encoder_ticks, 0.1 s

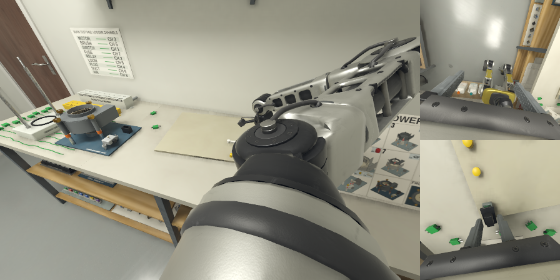R joints 65 129 -101 106 -90 67 -35, 57 -603 69, -21 -4 -98, 22 -98 0, 32. L joints 155 41 -111 105 -38 102 -119, 300 164 442, 0 0 -100, 0 -100 0, 110. Torso joints 407. Base. Head -66 38. Camera 75 -79 493, 32 -72 -61, -91 -41 0
2792,3513,897,3253,1019,2808,1645,32,3816,2512,791,3247,1619,3212,698,110,407,0,0,2048,1296,2480

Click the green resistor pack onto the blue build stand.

2793,3505,880,3250,1014,2790,1654,32,3816,2512,791,3247,1619,3212,698,110,407,0,0,2048,1297,2479
